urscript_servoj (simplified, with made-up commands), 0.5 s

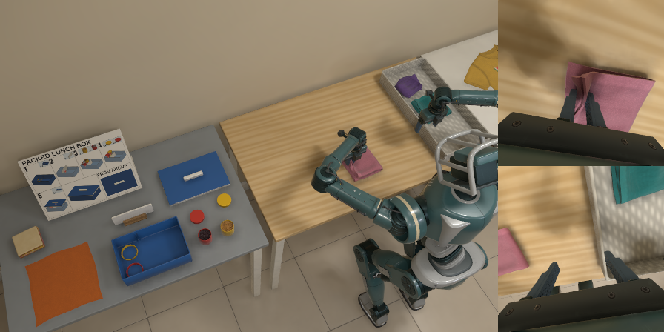R joints 123 43 -114 107 -68 83 -123, 431 -187 959, 0 0 -100, 1 -100 0, 84. L joints 94 38 -103 100 -88 77 -118, 467 150 823, 0 -4 -100, 3 -100 4, 18. Torso joints 300. Base. Camera -409 993 2601, 49 -19 -85, -38 -93 -1
right: servoj([2.1409, 0.7581, -1.9929, 1.8718, -1.1876, 1.4449, -2.1498])
right: rq_move(59)
left: servoj([1.6337, 0.6717, -1.7912, 1.7371, -1.5301, 1.3455, -2.0589])
left: rq_move(213)
set_torso([0.300])
set_base([0.000, 0.000, 0.0000])

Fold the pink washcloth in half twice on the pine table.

right: servoj([2.1402, 0.7561, -1.9924, 1.8688, -1.1865, 1.4455, -2.1506])
left: servoj([1.6304, 0.6466, -1.7908, 1.7292, -1.5359, 1.3455, -2.0394])
left: rq_move(241)
set_base([0.000, 0.000, -0.0002])
